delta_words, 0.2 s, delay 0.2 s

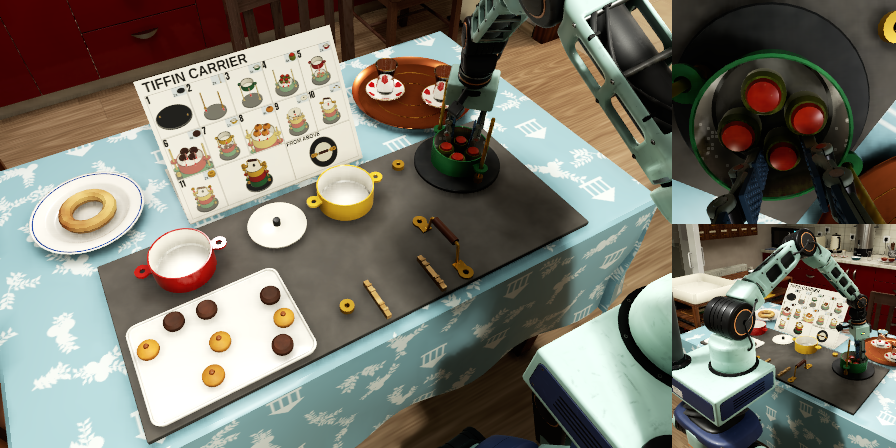R 264 763 900, 5 98 17, -96 0 28, 36. Base. Camera 829, -2 76 65, 100 2 0

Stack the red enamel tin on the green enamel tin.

R right 0 tipaway 0 open 15
